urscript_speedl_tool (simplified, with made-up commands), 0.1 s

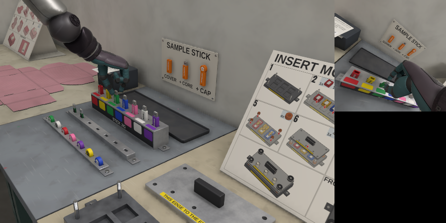R -147 349 905, 8 100 5, 86 -9 49, 5, tips 15 32 125, 16 61 126, 7 44 72, -10 41 63, -22 39 58. Base. Camera 447, 0 42 91, 100 -1 0

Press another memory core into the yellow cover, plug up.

speedl(in_tool([0.045, -0.144, -0.070, 0.00, 0.01, -0.09]), a=5)
rq_move(242)
set_thumb([0.000, 0.000, 0.000])
set_index([0.000, 0.000, 0.000])
set_middle([0.000, 0.000, 0.000])
set_ring([0.000, 0.002, 0.013])
set_little([0.000, 0.000, 0.000])
set_base([0.000, 0.000, 0.00])
